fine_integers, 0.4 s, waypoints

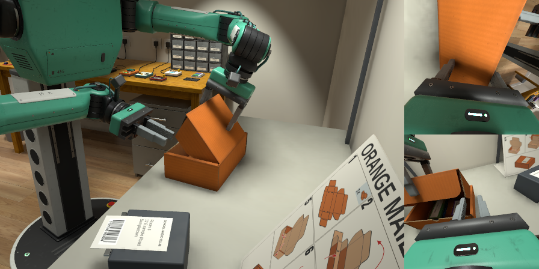R 551 -76 917, 92 24 -30, 25 -97 -2, 28. L 593 77 936, -37 -9 -93, -90 -21 38, 81. Base. Camera 1009 -572 1213, -53 75 -39, 81 59 3
55069,-7577,91696,-23984,-2863,-17493,2800,59257,7709,93591,22040,-17488,-3338,8086,0,0,0

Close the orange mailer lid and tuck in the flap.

57208,-15389,93533,-22958,-413,-15865,2800,57862,7316,91596,23722,-18650,-1360,8017,2,3,1
